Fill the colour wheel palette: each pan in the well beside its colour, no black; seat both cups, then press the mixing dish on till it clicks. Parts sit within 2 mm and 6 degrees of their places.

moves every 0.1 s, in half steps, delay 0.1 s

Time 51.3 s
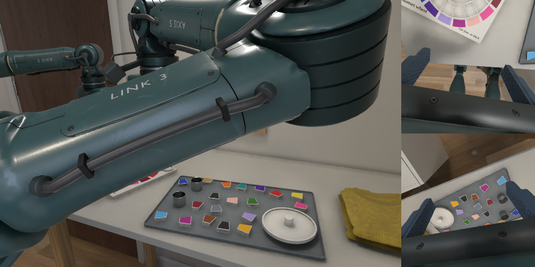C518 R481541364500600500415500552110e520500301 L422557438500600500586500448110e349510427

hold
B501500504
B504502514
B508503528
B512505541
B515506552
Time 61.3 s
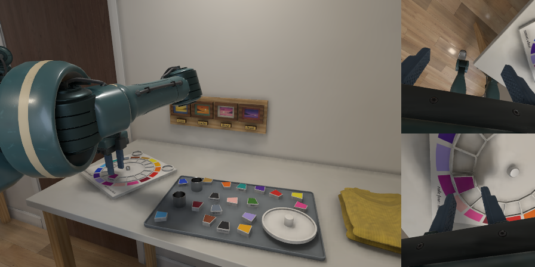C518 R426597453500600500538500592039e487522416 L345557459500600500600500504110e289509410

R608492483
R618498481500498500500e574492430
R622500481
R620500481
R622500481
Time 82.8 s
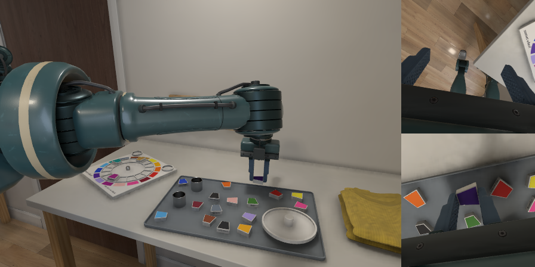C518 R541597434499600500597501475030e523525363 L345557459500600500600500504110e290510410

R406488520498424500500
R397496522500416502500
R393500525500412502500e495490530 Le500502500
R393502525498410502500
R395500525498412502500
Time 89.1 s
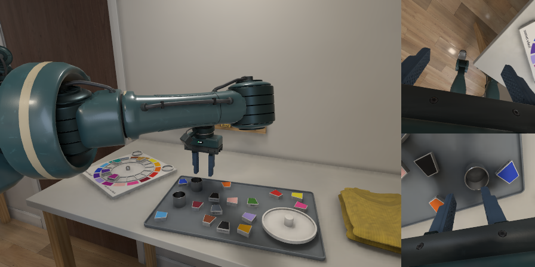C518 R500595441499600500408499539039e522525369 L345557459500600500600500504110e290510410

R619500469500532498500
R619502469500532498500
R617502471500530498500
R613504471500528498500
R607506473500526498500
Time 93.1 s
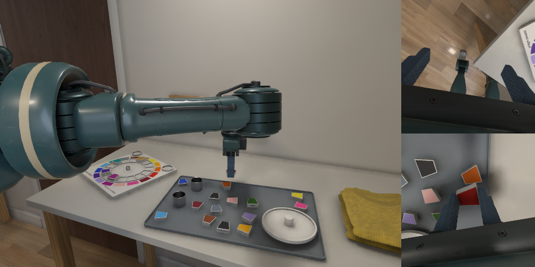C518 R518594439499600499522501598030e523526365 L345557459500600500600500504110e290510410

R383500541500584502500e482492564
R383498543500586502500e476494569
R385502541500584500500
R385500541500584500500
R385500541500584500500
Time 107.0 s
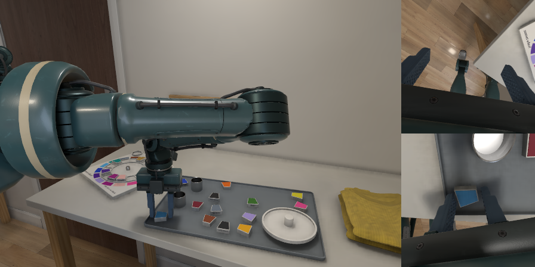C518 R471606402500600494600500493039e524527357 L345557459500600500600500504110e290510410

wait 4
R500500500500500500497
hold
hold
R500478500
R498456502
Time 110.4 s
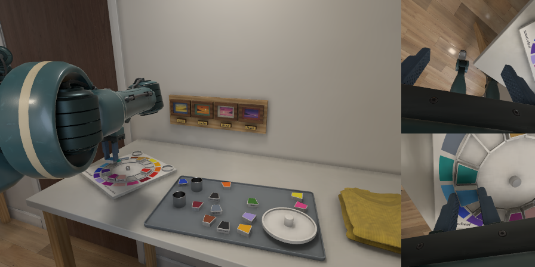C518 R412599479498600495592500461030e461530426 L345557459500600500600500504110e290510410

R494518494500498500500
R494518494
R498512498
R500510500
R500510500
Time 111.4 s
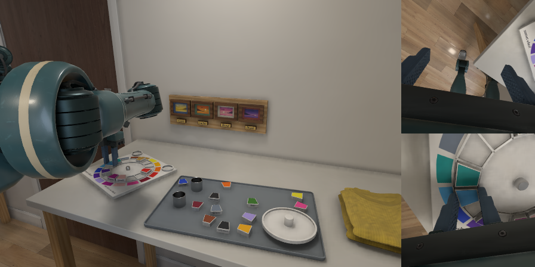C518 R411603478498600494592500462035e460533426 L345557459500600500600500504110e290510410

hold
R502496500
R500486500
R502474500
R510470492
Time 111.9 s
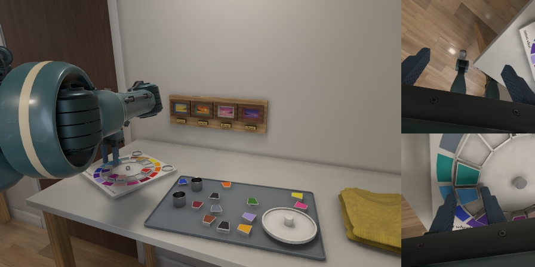C518 R411602478498600494592500462039e461532426 L345557459500600500600500504110e290510410

R522474481
R543480465
R565486446500502500500
R582492432e605480459
R590498426e609482445
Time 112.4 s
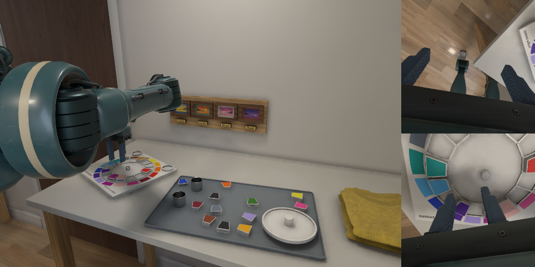C518 R422596469498600495592500461039e475528422 L345557459500600500600500504110e289510410

R592500422500502500500
R592500422
R592502422
R592500424
R592500424500502500500
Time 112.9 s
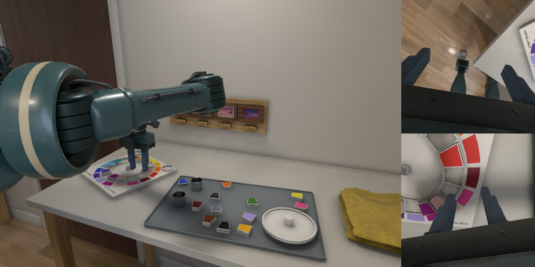C518 R448596449499600496592500460039e502525405 L345557459500600500600500504110e290510410

R592500424
R592500424
R592500426
R592500426500502500500
R592500426
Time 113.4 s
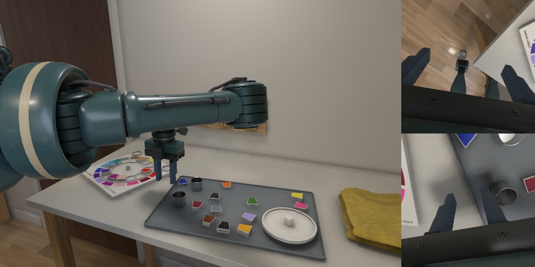C518 R473596428499600497591500459039e520525376 L345557459500600500600500504110e290510410

R592500426500502498500
R592500426
R592500426e495508376
R592500426502502500500
R590500428
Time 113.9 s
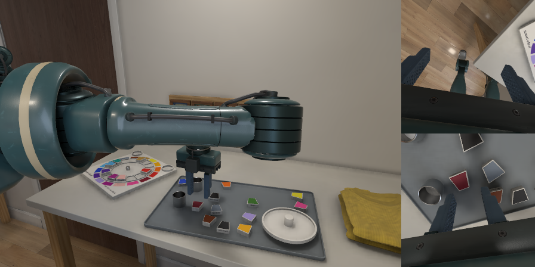C518 R499595407499600498591500458039e524526342 L345557459500600500600500504110e290510410

R592502428500502498500e474500405
R586504432e472502419
R579506438500500498500e472502433
R557508455
R535510473
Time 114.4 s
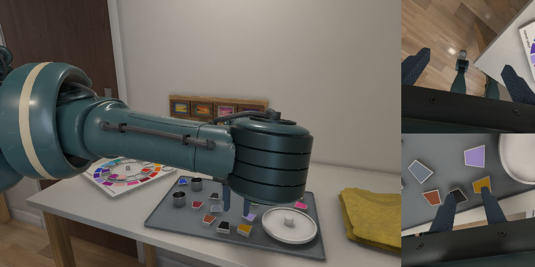C518 R522596389499600499590500457039e517527317 L345557459500600500600500504110e290510410

R516506488
hold
hold
hold
R500520500502502500500
R500540500
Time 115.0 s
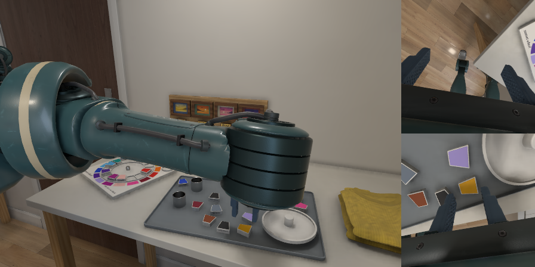C518 R525597386500600499590500457039e515527314 L345557459500600500600500504110e290510410

R500540500
R500530500e502504502
R498520500e500508498
R498510500
R500504500
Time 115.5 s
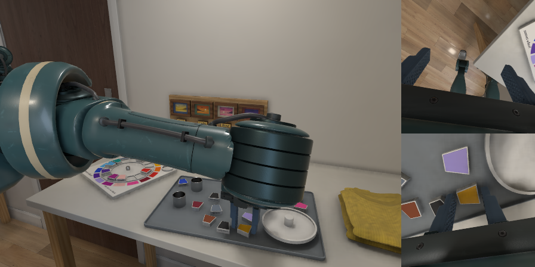C518 R525606386500600500590500456039e516528315 L345557459500600500600500504110e290510410

hold
hold
R500500500500500500489
hold
hold
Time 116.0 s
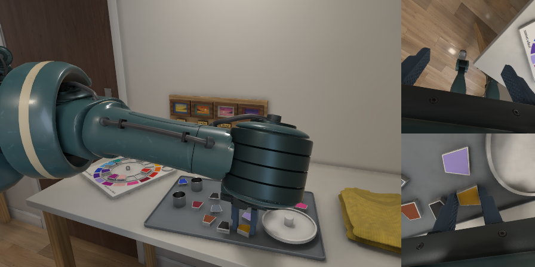C518 R525607386500600500590500456031e516528315 L345557459500600500600500504110e290510410

hold
hold
R500500500500500500497
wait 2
R500478500
R500456502
R492452508500498498500
R481460522500494500500
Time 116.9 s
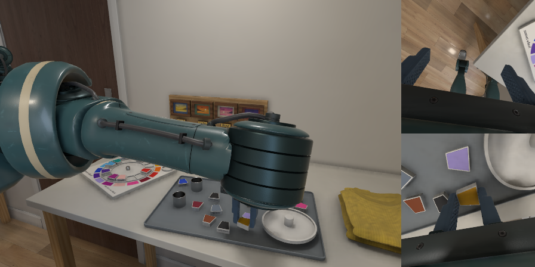C518 R525600387500600500590500456030e516527314 L345557459500600500600500504110e290510410

R459470547500488500500
R442478571500482500500e528506563
R426488586500476500500e532506589
R418496596500474500500e533496609
R416500598500474500500e523496623
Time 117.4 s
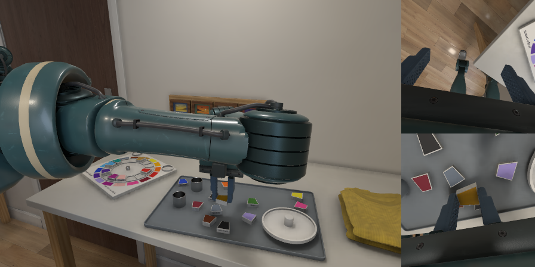C518 R510594404501600500596499471030e521527327 L345557459500600500600500504110e290510410

R416500600500474500500
R416500600500474500500
R416500598500474502500
R416500598502474502500
R416500600502474500500
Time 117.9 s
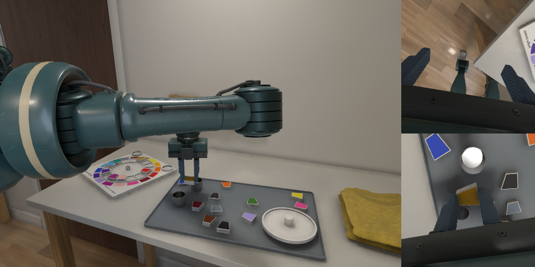C518 R487594431500600499600500495030e523525363 L345557459500600500600500504110e290510410

R416500600500474500500
R416500600500474500500e443494617
R418500602502474500500e431496610
R418500602502474500500e422498602
R418502598502474500500
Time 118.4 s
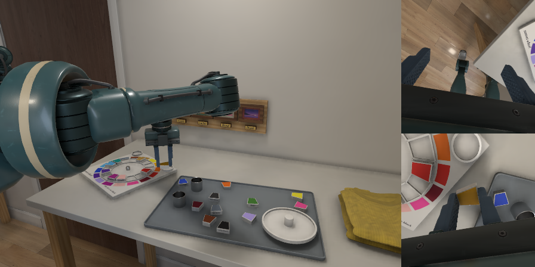C518 R464594459500600499598500520030e509524396 L345557459500600500600500504110e290510410

R424504592502474498500
R442510573502480498500
R459516551502486500500
R481520526
R494518510
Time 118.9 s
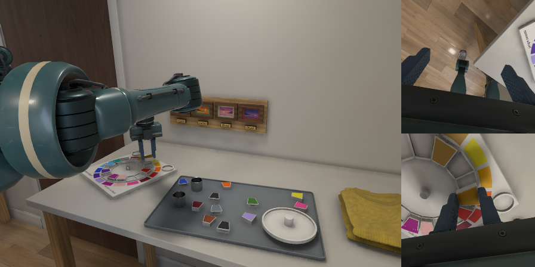C518 R447597478500600499593500537030e488527416 L345557459500600500600500504110e290510410

R502512502
hold
hold
R500500500
R500502500
R500510500
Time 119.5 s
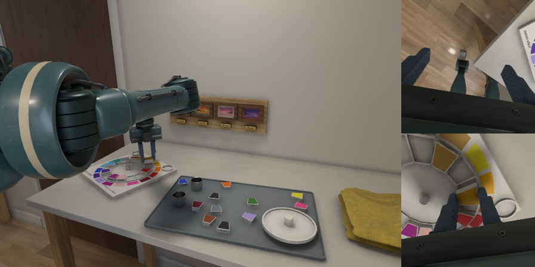C518 R447599479500600500593500537030e487528417 L345557459500600500600500504110e290510410

R502518502500498502500
R502520502
R500516500
R498510498
R500506500
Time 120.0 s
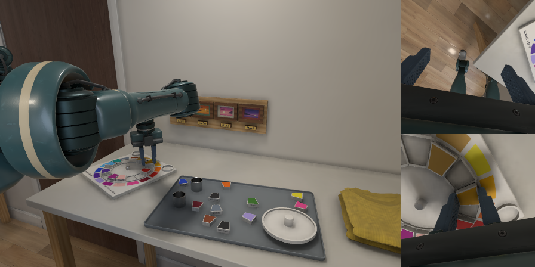C518 R447603479499600500592501538030e486530417 L345557459500600500600500504110e290510410

R500504500
R500502500
hold
hold
R500502500500500500509
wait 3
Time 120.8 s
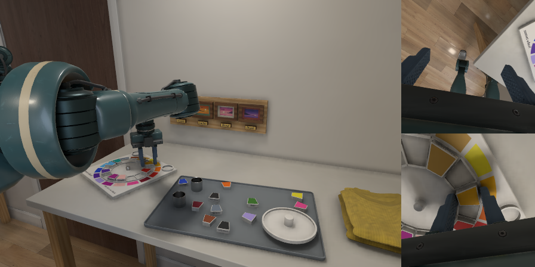C518 R447604479500600500592501538039e486531417 L345557459500600500600500504110e290510410

R500490500
R500474500
R506464498500498500500
R516466492500494500500
R536472481498484500500
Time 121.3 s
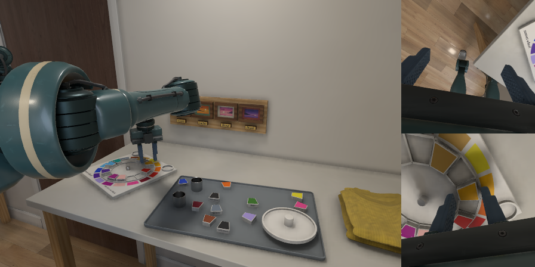C518 R447601479500600500592500538039e487529416 L345557459500600500600500504110e290510410

R561478467498470500500
R585488454500460500500
R599494446500452500500
R605498443498450500500
R607500443498450500500
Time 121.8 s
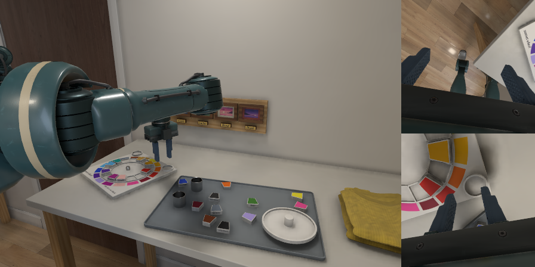C518 R466595469500600500577500564039e502526404 L345557459500600500600500504110e290510410

R605500441500448500500e556492423 Le500502500
R605500441500448500500
R605500443498450500500
R607502443498450500500
R601504446500450500500
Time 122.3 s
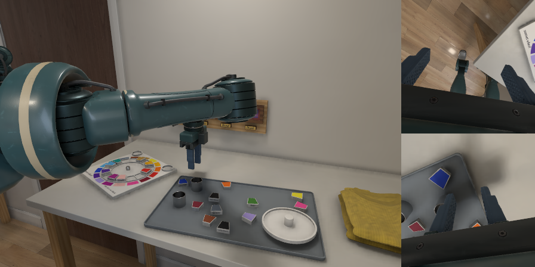C518 R495594453500600500538500592039e517525382 L345557459500600500600500504110e290510410

R595504450500454498500
R577506460498462498500
R551508473498474500500
R528508485500486500500
hold
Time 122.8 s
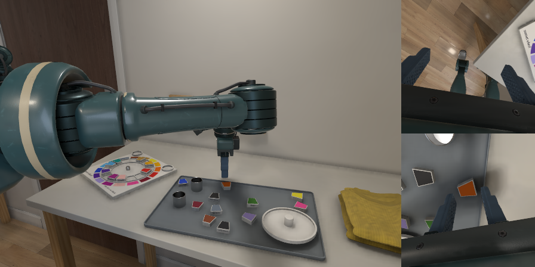C518 R517596441500600499502501600039e522526368 L345557459500600500600500504110e290510410

hold
R500500500
R500500500
R498510500
R496530500
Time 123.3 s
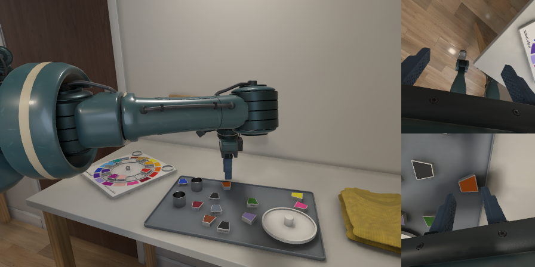C518 R519597440500600499500501600039e522526367 L345557459500600500600500504110e290510410

R498540500
R500536500
R500526500
R500516500
R500508500
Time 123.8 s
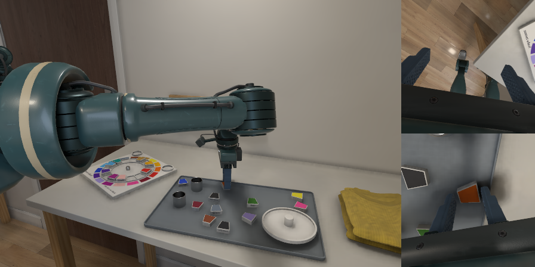C518 R518605440500600499500501600039e522527369 L345557459500600500600500504110e290510410

hold
R500500500
R500500500500500500489
hold
hold
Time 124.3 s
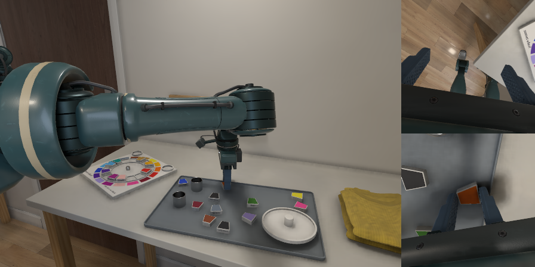C518 R518606440500600499500501600031e522527369 L345557459500600500600500504110e290510410

hold
hold
R500500500500500500497
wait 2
R500478500
R498456502
R488450506500508500500
R474458513500518500500
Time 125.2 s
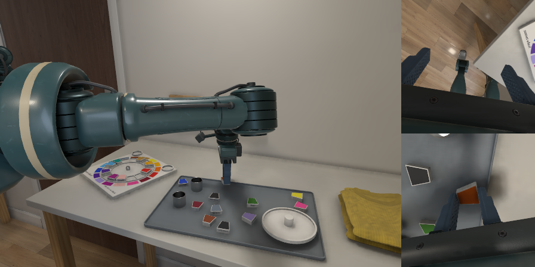C518 R518600441500600500501500600030e522527368 L345557459500600500600500504110e290510410

R445468525500536500500
R417478536500554500500e489492546
R397488546500566500500e481492562
R387496551500574500500e474494575
R381500551500576500500e464496579
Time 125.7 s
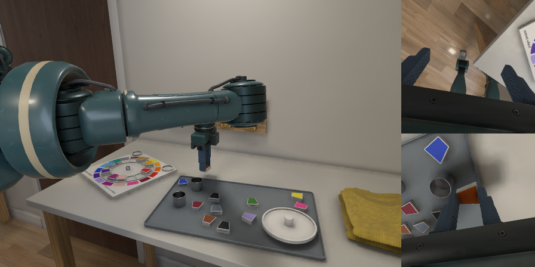C518 R498593450500600499544501590030e520525377 L345557459500600500600500504110e290510410

R381500551500578500500e456498583
R383502551500578502500e450500581
R385502551500578502500e442500579
R387502551502576500500
R393504549502572500500
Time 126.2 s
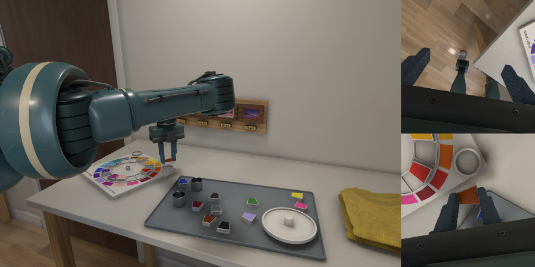C518 R465593464499600499593501538030e507524399 L345557459500600500600500504110e290510410

R415512538500556500500
R443516525500540500500
R470520513502522500500
R490522504
R500514500
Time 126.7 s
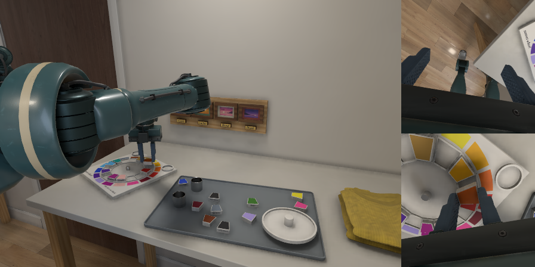C518 R448598471500600500600500500030e493527412 L345557459500600500600500504110e290510410

hold
hold
R502510500
R502520502
R502522502
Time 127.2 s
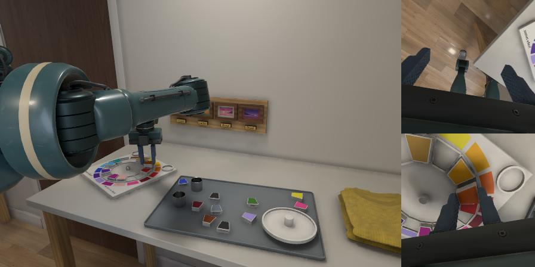C518 R449600471500600500600500500030e493528412 L345557459500600500600500504110e290510410

R500514500
R500510498
R500508500
R500506500
hold
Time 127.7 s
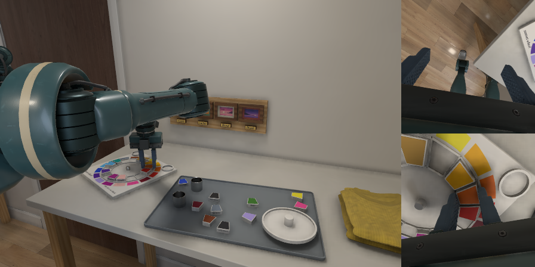C518 R449603471500600500600500500030e493530412 L345557459500600500600500504110e290510410

hold
R500504500498500500509
hold
hold
hold
R500490500
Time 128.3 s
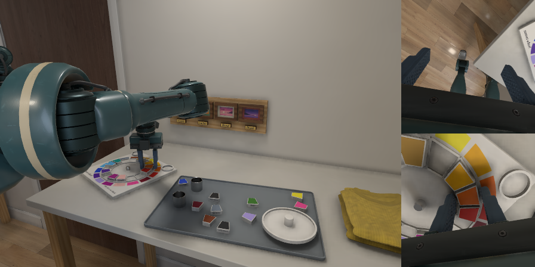C518 R449604471499600499600501500039e492530413 L345557459500600500600500504110e290510410

R500476500
R506468498500502500500
R518468494
R542474483500504500500
R569482470500506500500
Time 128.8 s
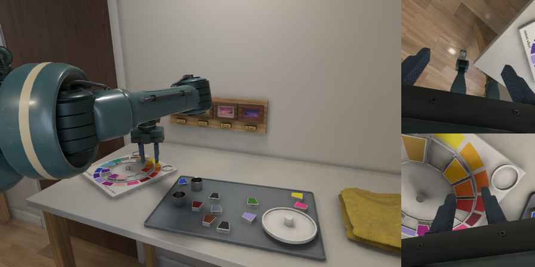C518 R451597470500600499600500499039e494527411 L345557459500600500600500504110e290510410

R595488462500508500500e565484440
R611494455500510500500
R617498451500512500500
R621500449498510500500
R621500451498510498500
